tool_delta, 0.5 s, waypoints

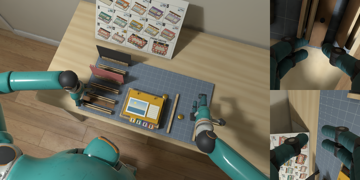R 262 873 231, 13 64 76, -10 77 -63, 19, tips 0 -18 146, 12 17 147, -12 17 146. L -256 1008 287, -1 100 1, -11 1 -99, 19, tips 0 19 145, 12 -17 146, -12 -18 146. Base. Camera 1839, 0 95 30, 100 0 0

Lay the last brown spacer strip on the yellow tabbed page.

R500500500500500500501t500500499i500500499m500500500 L500500500500500499484t500493500i500506501m500509500 B500500500
